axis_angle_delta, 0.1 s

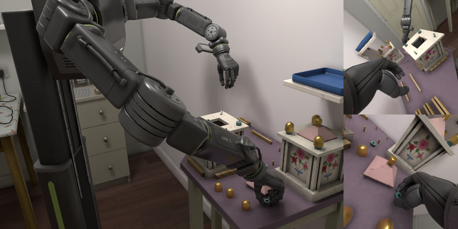R 538 -189 12, 0 0 -100, 94 33 0, 14, tips 13 26 104, 20 53 105, 5 54 105, -9 34 55, -18 33 50. L 468 231 221, 0 0 -100, -42 91 0, 25, tips 12 -20 104, 20 -58 105, 5 -58 105, -8 -33 55, -18 -33 50. Base. Camera 352 -877 555, -8 92 -37, 100 6 -6

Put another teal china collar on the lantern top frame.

right position: 0.0 0.0 0.1; gripper: 0.0; thumb: 0.1 1.0 -0.3; index: -0.1 -0.5 -0.2; middle: 0.0 -0.5 -0.2; ring: 0.0 0.0 -0.3; little: 0.1 0.0 -0.2
left position: 0.0 0.0 0.0; gripper: 2.5; thumb: 0.1 0.1 0.0; index: 0.0 0.0 0.0; little: 0.0 0.0 0.0
base: 0.0 0.0 0.0
